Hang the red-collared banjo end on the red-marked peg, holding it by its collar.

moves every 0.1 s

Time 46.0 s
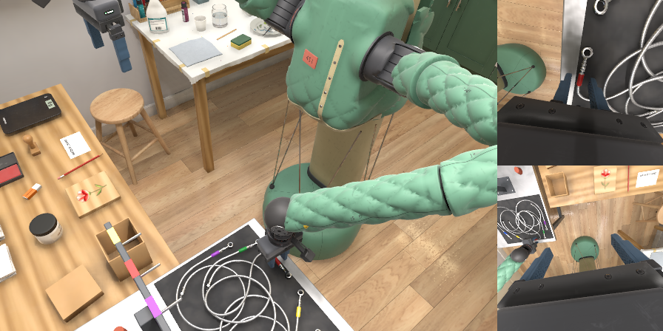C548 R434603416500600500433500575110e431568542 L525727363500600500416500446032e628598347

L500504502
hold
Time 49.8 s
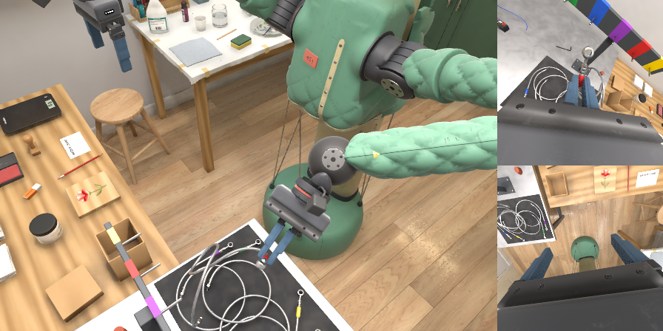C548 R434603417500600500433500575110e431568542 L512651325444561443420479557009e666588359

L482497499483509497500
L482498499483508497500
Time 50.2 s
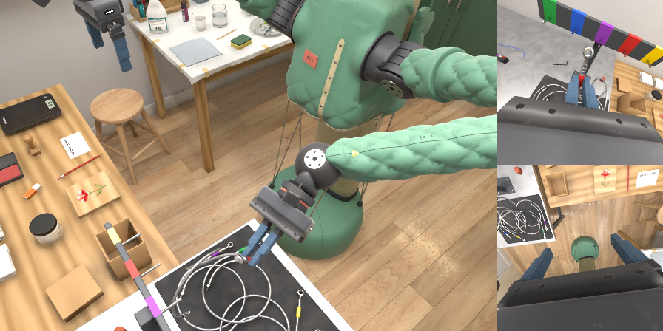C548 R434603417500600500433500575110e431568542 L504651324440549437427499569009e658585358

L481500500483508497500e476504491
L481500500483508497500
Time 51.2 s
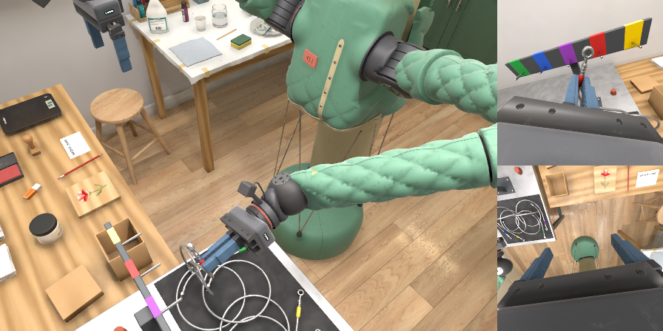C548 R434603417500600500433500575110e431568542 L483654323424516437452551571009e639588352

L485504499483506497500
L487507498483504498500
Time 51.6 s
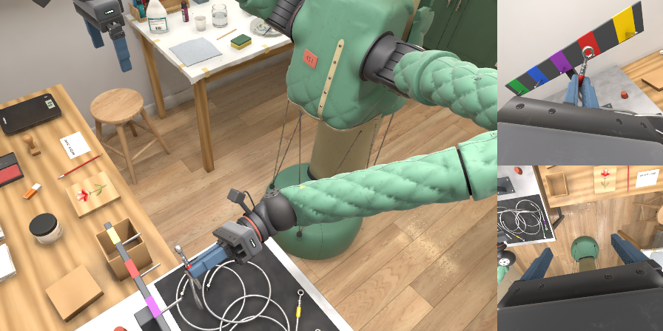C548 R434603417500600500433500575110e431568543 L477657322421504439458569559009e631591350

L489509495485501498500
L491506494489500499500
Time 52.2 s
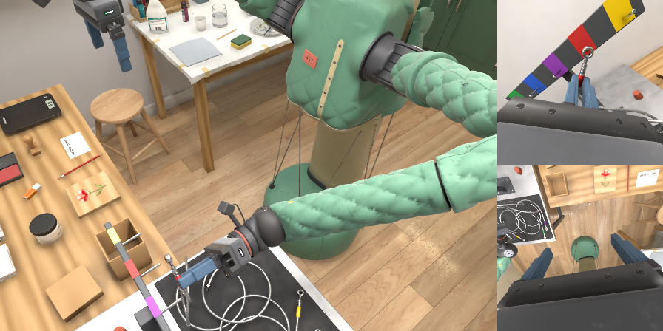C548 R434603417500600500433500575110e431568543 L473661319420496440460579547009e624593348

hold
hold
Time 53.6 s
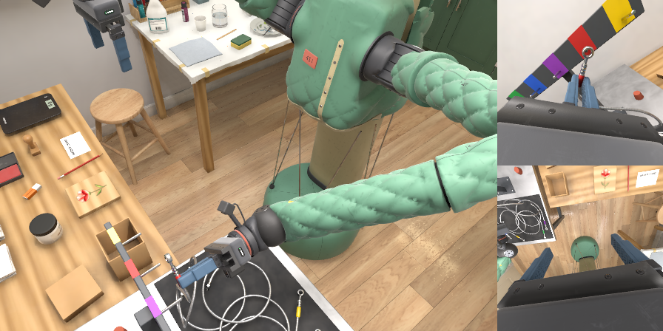C548 R434603417500600500433500575110e431568543 L473661319420496440460579547009e623593348

L496497496500501500500
L494498496
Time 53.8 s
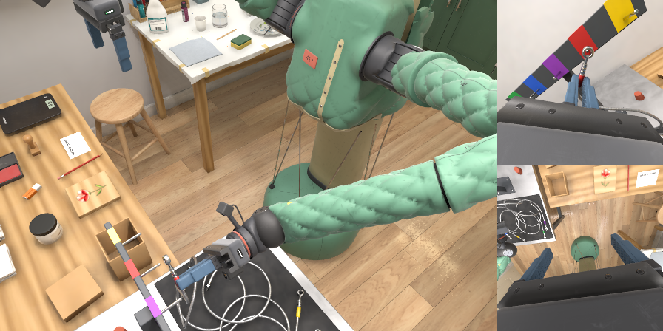C548 R434603417500600500433500575110e431568542 L472661318420496441461579547009e623593348

L494498496
L494498497
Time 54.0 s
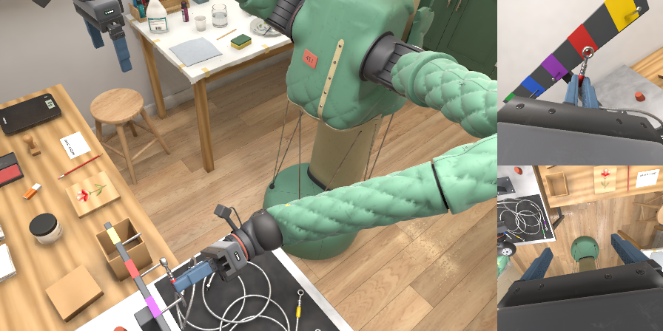C548 R434603417500600500433500575110e431568542 L471661316420496441461579548009e622594348

L495498498
L494498497
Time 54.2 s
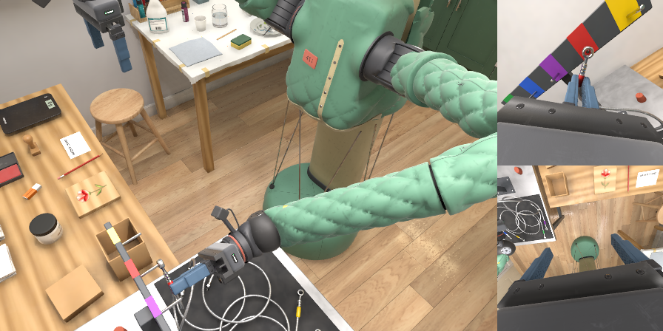C548 R434603417500600500433500575110e431568542 L469661316420496441461579548009e621594348

L492498495
L489499494500500501500
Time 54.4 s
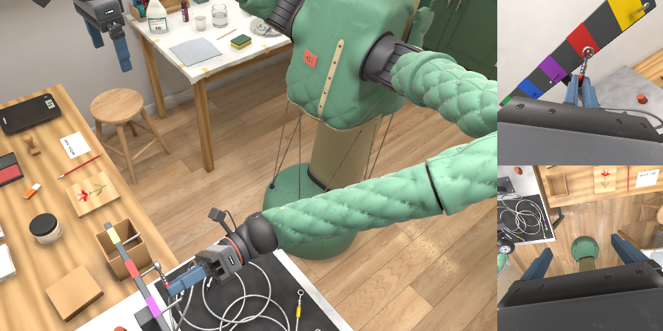C548 R434603417500600500433500575110e431568543 L468661314420496441461579548009e619594348

L488500493499500502500
L490500493497500504500
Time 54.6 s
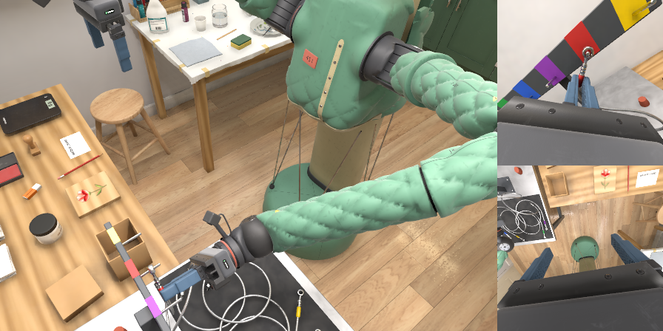C548 R434603417500600500433500575110e431568543 L465661312420495441460578547009e616595348

L493499496496500505500
L497499499
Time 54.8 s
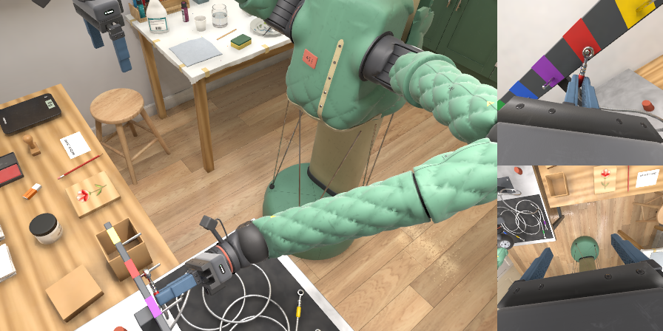C548 R434603417500600500433500575110e431568542 L463662311420490441457578545009e614597347

L499498501
hold
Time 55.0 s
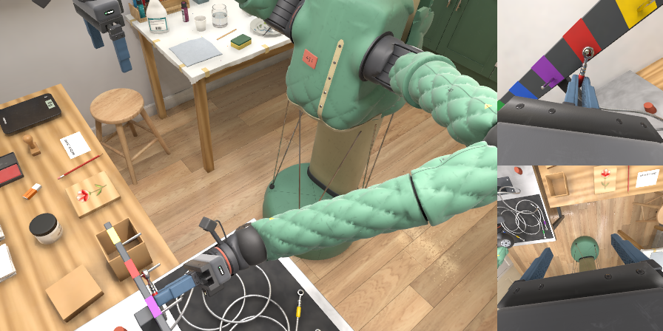C548 R434603416500600500433500575110e431568542 L463662311420489441456578545009e614598347

hold
hold
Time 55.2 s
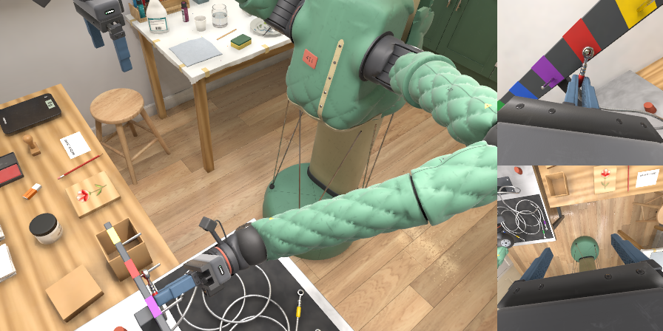C548 R434603417500600500433500575110e431568543 L463662311420489441456578545009e614598347

hold
hold
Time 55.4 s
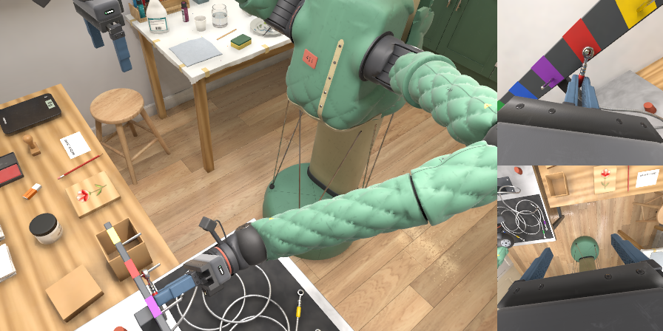C548 R434603417500600500433500575110e431568543 L463662311420489441456578545009e614598347

hold
L500498502500500500533
hold
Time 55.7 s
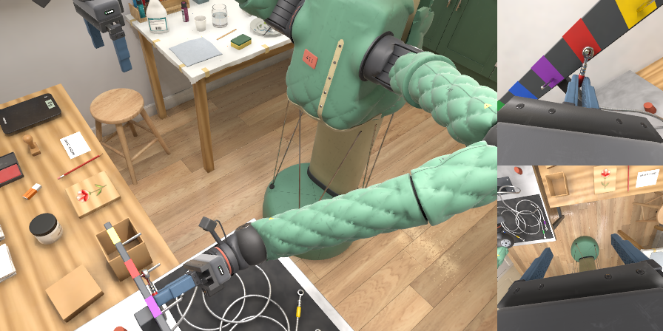C548 R434603417500600500433500575110e431568543 L463662311420489441456578545009e614598347

hold
hold
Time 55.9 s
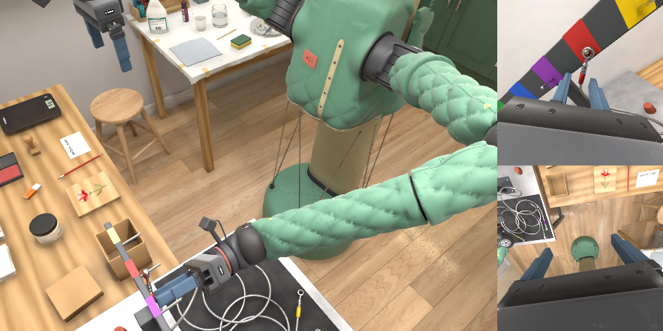C548 R434603417500600500433500575110e431568542 L463662311420489441456578545042e614598347

hold
hold
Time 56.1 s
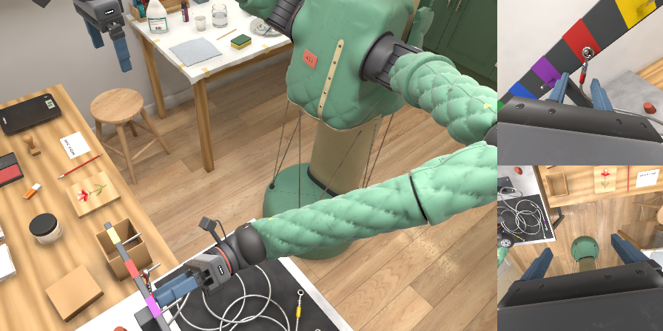C548 R434603417500600500433500575110e431568542 L463662311420489441456578545042e614598347

hold
hold
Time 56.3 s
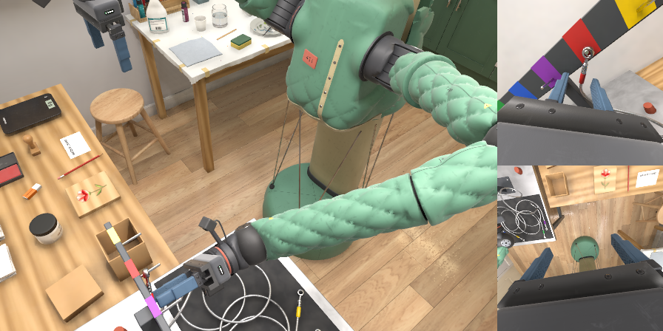C548 R434603417500600500433500575110e431568542 L463662311420489441456578545042e614598347

hold
hold
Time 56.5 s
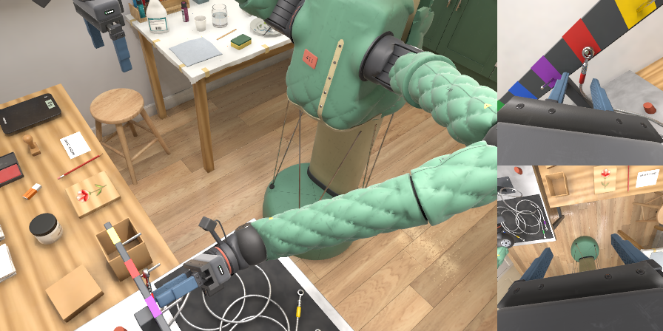C548 R434603417500600500433500575110e431568542 L463662311420489441456578545042e614598347

hold
L506498506e499506498
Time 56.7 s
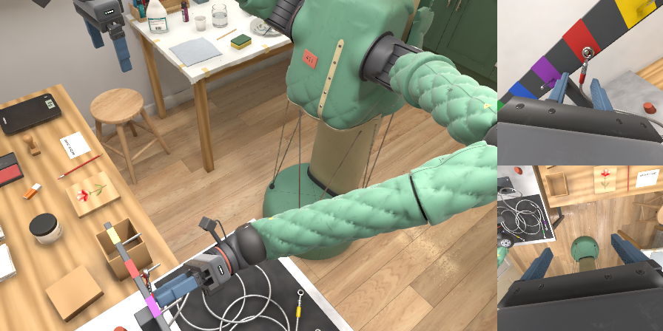C548 R434603417500600500433500575110e431568543 L463662311420489441456578545042e614598347

L513497511e505506498
L521497516e513504498
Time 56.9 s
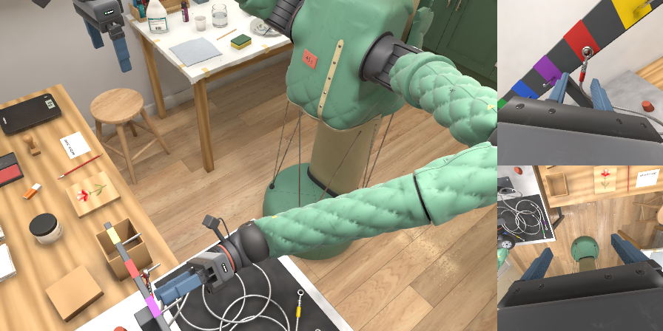C548 R434603417500600500433500575110e431568542 L465662313420489441456578545042e617598347

L527496521
L532496525
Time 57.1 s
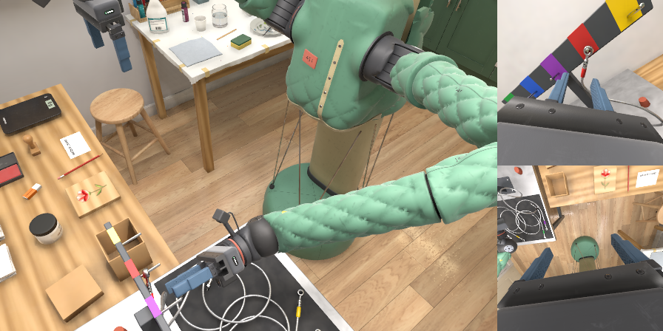C548 R434603417500600500433500575110e431568543 L471661317420489441456578545042e622598347

L535497527
L531497525
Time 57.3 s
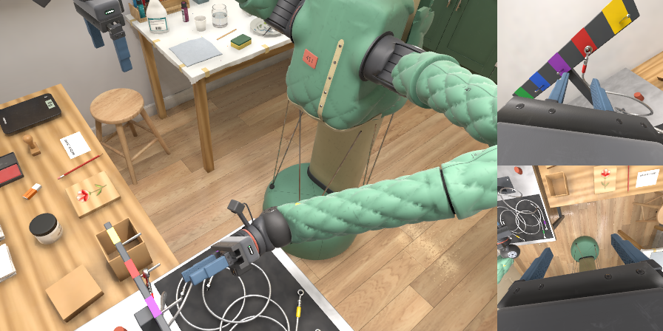C548 R434603417500600500433500575110e431568543 L479661322420489441456578545042e629597347

L525497520
L518498515e511506499
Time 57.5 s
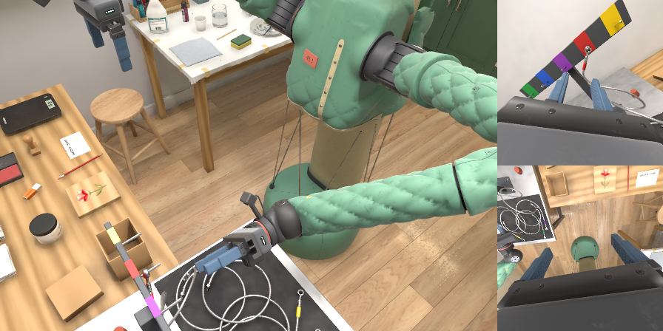C548 R434603417500600500433500575110e431568543 L484661326420489441456578545042e634597347

L511498510
L505498506
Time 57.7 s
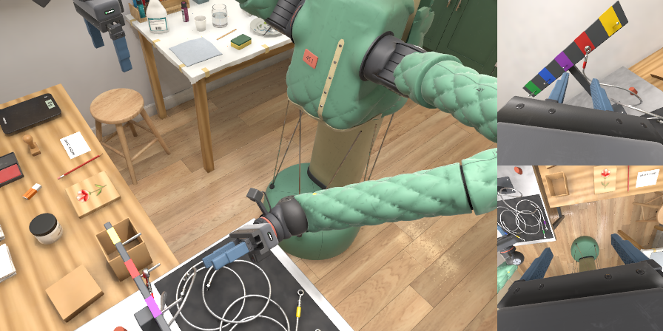C548 R434603417500600500433500575110e431568542 L487661328420489441456578545042e637598347

hold
hold
hold
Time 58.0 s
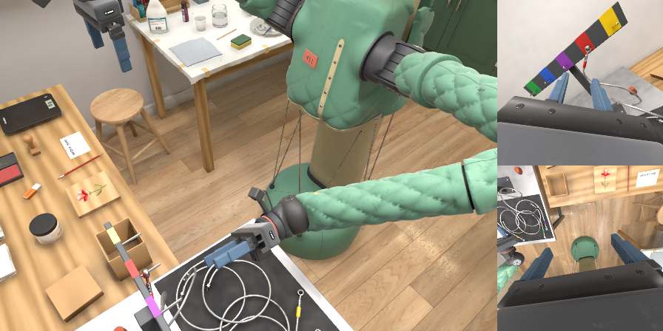C548 R434603417500600500433500575110e431568542 L487661329420489441456578545042e637598347

L501498501
L501498501
